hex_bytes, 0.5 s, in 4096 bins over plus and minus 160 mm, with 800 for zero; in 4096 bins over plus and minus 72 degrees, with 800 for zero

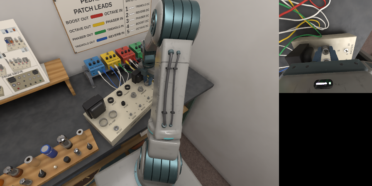R 49 582 586, 1 100 -5, 75 -4 -65, 26. Base. Head -30 50. Camera 665, 0 76 65, 100 0 0

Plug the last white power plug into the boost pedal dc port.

8027E18037F97FF7F6FFF800800800800800
